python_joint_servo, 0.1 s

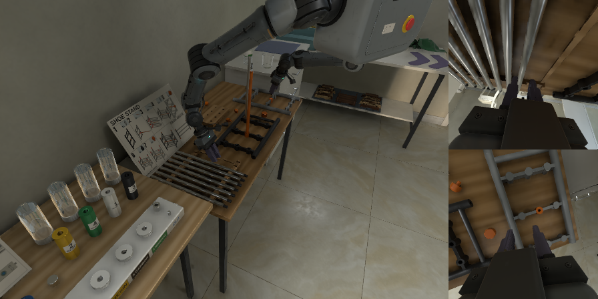R joints 23 14 -25 64 -21 -59 18, 597 -217 138, 36 -5 -93, 38 -90 19, 40. L joints 50 39 -107 52 -59 21 134, 309 366 63, -43 -25 -87, 50 -86 0, 24. Torso joints 624. Base. Camera -514 846 862, 66 -42 -62, -54 -84 0
right.servo_j([0.393, 0.240, -0.439, 1.115, -0.362, -1.025, 0.311])
right.gripper.move(0.040)
left.servo_j([0.881, 0.681, -1.875, 0.909, -1.033, 0.367, 2.341])
left.gripper.move(0.024)
torso.move(0.624)
base.move(0.000, 0.000, 0.000)

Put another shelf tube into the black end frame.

right.servo_j([0.391, 0.241, -0.438, 1.118, -0.363, -1.025, 0.311])
left.servo_j([0.859, 0.669, -1.875, 0.888, -1.016, 0.369, 2.335])
